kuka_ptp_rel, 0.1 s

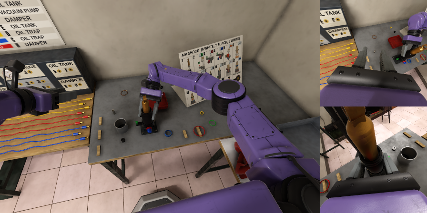R joints 83 13 77 50 98 127 -163, 480 -35 117, -73 37 -57, 45 89 0, 53. L joints 71 84 121 131 63 59 6, 518 229 289, 69 -39 -61, -50 -87 0, 39. Torso joints 764. Base. Camera 123 -16 652, 59 -13 -80, -22 -98 0

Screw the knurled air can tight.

R: PTP_REL {A1 -0.90, A2 2.59, A3 2.18, A4 3.18, A5 1.49, A6 -3.99, A7 5.02}
R: GRIP(43.3)
L: PTP_REL {A1 0.02, A2 -0.03, A3 0.01, A4 0.03, A5 -0.06, A6 0.06, A7 0.04}
